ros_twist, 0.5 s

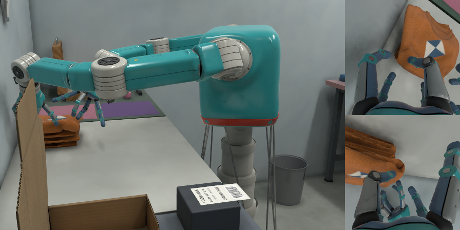R 540 204 120, 36 49 -79, -17 87 46, 40, tips 0 -27 123, 96 0 108, 0 27 123, -93 0 111. L 665 265 115, 25 -40 -88, 11 -89 44, 41, tips 0 23 123, 40 0 123, 0 -31 123, -75 0 122. Base. Camera -21 1344 484, 19 -94 -28, -98 -20 0

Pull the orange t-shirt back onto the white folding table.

right_twist: {linear: {x: -0.028, y: -0.043, z: 0.065}, angular: {x: -0.16, y: 0.05, z: 0.03}}
right_gripper: {position: 0.040}
right_thumb: {thumb_x: 0.000, thumb_y: 0.000, thumb_z: 0.000}
right_index: {index_x: 0.000, index_y: 0.000, index_z: 0.000}
right_middle: {middle_x: 0.000, middle_y: 0.000, middle_z: 0.000}
right_ring: {ring_x: 0.003, ring_y: 0.000, ring_z: 0.002}
left_twist: {linear: {x: -0.008, y: 0.006, z: 0.037}, angular: {x: 0.00, y: 0.00, z: 0.00}}
left_gripper: {position: 0.041}
left_thumb: {thumb_x: 0.000, thumb_y: 0.000, thumb_z: 0.000}
left_index: {index_x: 0.000, index_y: 0.000, index_z: 0.000}
left_middle: {middle_x: 0.000, middle_y: 0.000, middle_z: 0.000}
left_ring: {ring_x: 0.000, ring_y: 0.000, ring_z: 0.000}
cmd_vel: {linear: {x: 0.000, y: 0.000}, angular: {z: 0.000}}
